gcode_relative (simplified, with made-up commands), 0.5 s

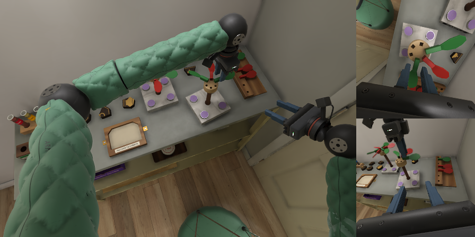R 570 -138 1102, 72 51 -47, 58 -81 0, 47. L 735 23 1078, -1 1 -100, 91 42 0, 25. Base. Camera 280 160 1696, 41 4 -91, -2 -100 -5

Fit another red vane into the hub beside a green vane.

T1 G91 G1 X0.4 Y-0.6 Z-0.3
T2 G91 G1 X51.2 Y-61.7 Z9.3 A1.0 B0.5 C-4.5 S25.2
